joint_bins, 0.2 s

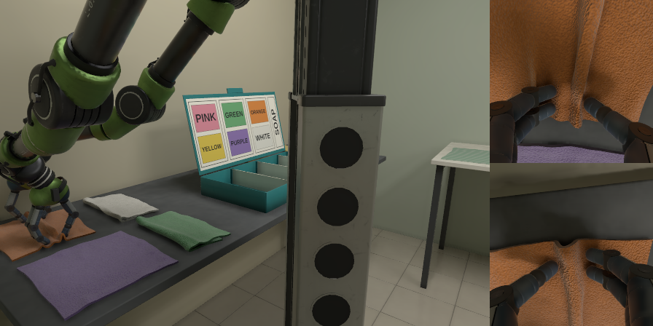R joints 12 34 45 39 -65 103, 681 -285 18, -1 -2 -100, -60 -80 2, 31, tips 0 -24 144, 12 25 146, -12 24 146. L joints -34 42 31 40 -79 76, 535 -163 18, 1 1 -100, -60 -80 -2, 31, tips 0 23 145, 12 -26 146, -12 -25 146. Torso joints 674. Base. Camera 3 608 399, 5 -97 -23, -100 -5 0

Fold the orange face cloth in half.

128 128 129 128 128 128 1 128 139 122 128 119 124 128 119 124 128 127 130 128 127 129 12 128 124 127 128 131 127 128 131 127 128 128 128 128
